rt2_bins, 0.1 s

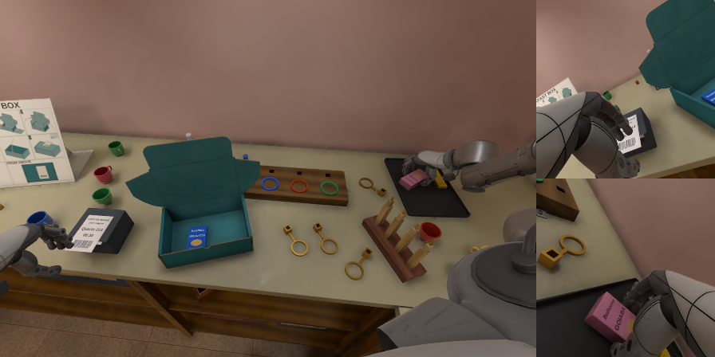R 505 -773 26, 5 -13 -99, 99 14 3, 52, tips 13 18 134, 24 85 135, 6 86 135, -12 84 131. L 530 302 170, 15 -13 -98, -95 25 -18, 36, tips 14 -25 134, 25 -76 135, 6 -77 135, -12 -77 131. Base. Head -22 46. Camera 129 -32 674, 64 -26 -72, -37 -93 0

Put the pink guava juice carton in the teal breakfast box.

0 128 128 128 128 128 128 145 129 130 128 128 126 128 128 127 128 128 125 128 128 128 128 128 128 128 167 128 128 128 128 128 128 128 128 128 128 128 128 128 128 128 128 128
